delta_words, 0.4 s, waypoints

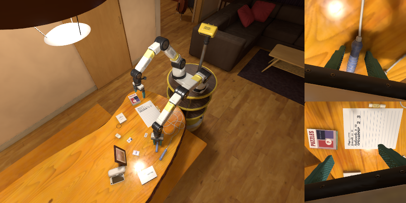R -184 1084 928, 0 100 0, 71 0 -70, 110. L -24 1338 511, -2 99 -17, 99 0 -13, 50. Camera 2104, -4 79 61, 100 6 0

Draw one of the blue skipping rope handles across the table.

R right 0 L right 0 tipaway 0 close 40
